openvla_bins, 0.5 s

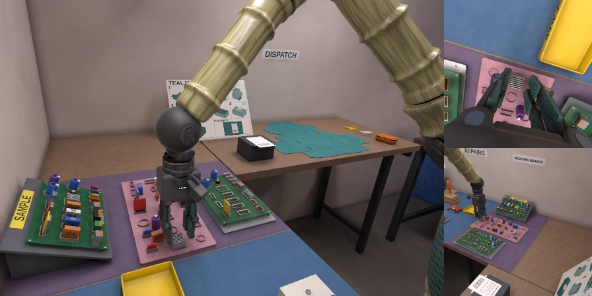R -98 178 610, -7 93 37, -90 10 -42, 36. Base. Camera 448, 6 -93 -37

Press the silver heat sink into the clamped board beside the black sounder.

126 144 135 128 128 128 82 128 128 128
